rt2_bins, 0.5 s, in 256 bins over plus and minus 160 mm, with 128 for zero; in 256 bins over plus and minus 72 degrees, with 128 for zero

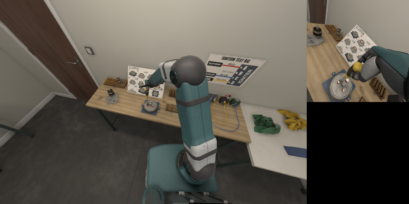R 601 241 284, -2 16 -99, 99 17 0, 12, tips 13 26 124, 15 65 125, 5 40 64. Base. Head 1 54. Camera 13 174 925, 59 1 -81, 2 -100 0

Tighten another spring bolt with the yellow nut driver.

0 127 127 127 155 132 98 255 128 128 128 128 128 128 128 128 128 128 128 128 128 128
